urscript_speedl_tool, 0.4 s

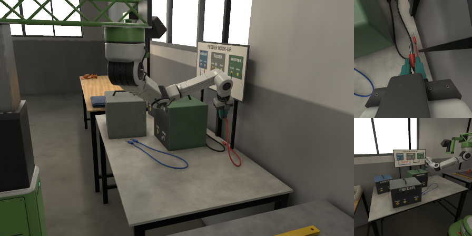R 267 437 1481, 12 89 43, 95 -22 20, 14. Base. Camera 655, 1 29 96, 100 -3 0

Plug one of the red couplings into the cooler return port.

speedl(in_tool([-0.005, 0.060, -0.213, -0.26, -0.08, -0.13]), a=5)
rq_move(255)
set_base([0.000, 0.000, 0.000])
